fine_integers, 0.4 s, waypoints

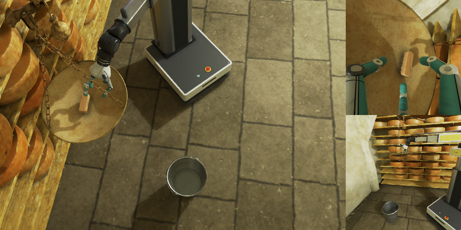R 363 -812 1132, 17 -65 -74, -75 -57 33, 80, tips 0 -48 146, 41 24 147, -42 24 147. Camera 1155 -863 2384, -35 20 -92, 60 80 -5
36343,-81167,113164,22913,-9706,5918,8003,0,-4805,14615,4150,2407,14653,-4153,2411,14653

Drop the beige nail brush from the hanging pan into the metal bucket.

36342,-81192,110530,22884,-9593,6173,8012,0,-4830,14642,4178,2393,14703,-4174,2393,14702
